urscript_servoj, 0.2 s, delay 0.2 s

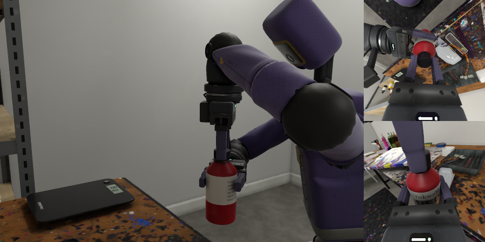R joints 64 8 -79 113 -158 21 -146, 281 223 117, 10 99 0, 99 -10 0, 55. L joints -38 112 84 122 121 -109 -124, 279 215 178, 0 0 -100, 4 100 0, 29. Torso joints 219. Camera 236 789 338, 20 -96 -18, -98 -20 0
servoj([1.1255, 0.1445, -1.3714, 1.9809, -2.7516, 0.3719, -2.5431]) # right
rq_move(50) # right
servoj([-0.6684, 1.9482, 1.4655, 2.1322, 2.1175, -1.9028, -2.1626]) # left
rq_move(146) # left
set_torso([0.219])

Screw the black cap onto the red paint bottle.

servoj([1.1438, 0.1502, -1.3817, 1.9764, -2.7318, 0.3505, -2.5436]) # right
rq_move(82) # right
servoj([-0.6731, 1.9464, 1.4742, 2.1389, 2.1139, -1.9033, -2.3432]) # left
rq_move(184) # left
